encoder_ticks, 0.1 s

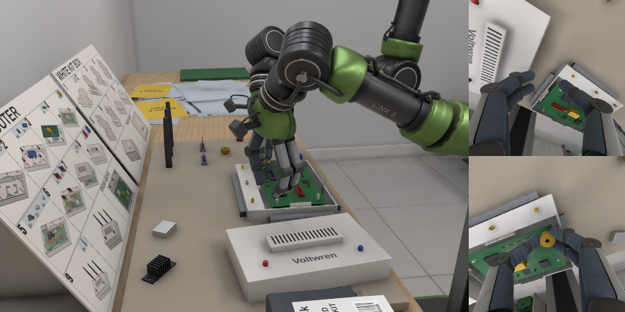R joints -12 4 108 32 -92 125, 485 -81 69, -1 -6 -100, -27 -96 6, 15, tips 0 -18 145, 12 13 146, -12 15 146. L joints -4 5 112 33 -93 131, 510 136 109, 0 0 -100, 48 -88 0, 37, tips 0 28 145, 12 -27 146, -12 -27 146. Torso joints 595. Base. Camera 643 804 435, -10 -92 -38, -99 11 -1
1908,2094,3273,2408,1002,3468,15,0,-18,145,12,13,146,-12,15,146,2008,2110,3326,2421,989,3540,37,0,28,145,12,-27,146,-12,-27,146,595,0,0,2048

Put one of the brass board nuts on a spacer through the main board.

1908,2091,3264,2408,1013,3461,0,0,-9,142,12,5,144,-12,8,144,2008,2110,3326,2421,989,3540,38,0,28,145,12,-26,146,-12,-26,147,595,0,0,2048
